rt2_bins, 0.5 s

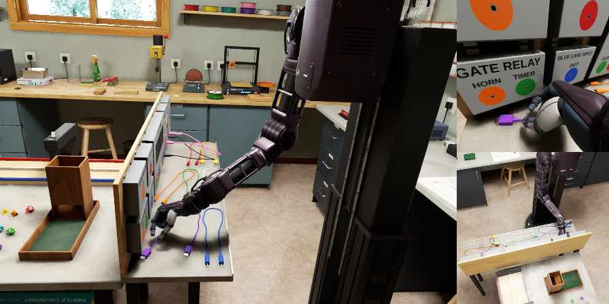R 465 -29 37, 43 48 -77, 74 -67 0, 6, tips 13 26 104, 13 52 105, 5 37 62, -8 34 55, -17 33 50. Base. Camera 363 760 611, -10 -92 -38, -99 8 6

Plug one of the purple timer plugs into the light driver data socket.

0 135 136 114 128 128 128 236 128 128 128 128 128 128 128 128 128 128 128 128 128 128 128 128 128 128
